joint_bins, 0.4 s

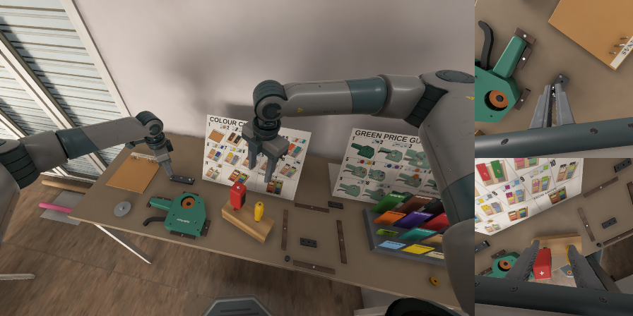R joints 88 31 -93 118 -94 87 139, 508 -99 260, 0 0 -100, -78 -62 0, 58. L joints 72 38 -93 84 76 -75 -17, 659 255 90, 1 0 -100, 91 41 1, 8. Torso joints 901. Base. Camera 136 -4 763, 65 -4 -76, -6 -100 0

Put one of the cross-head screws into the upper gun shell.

128 128 128 128 128 128 128 116 126 153 125 205 112 118 191 1 128 128 128 128
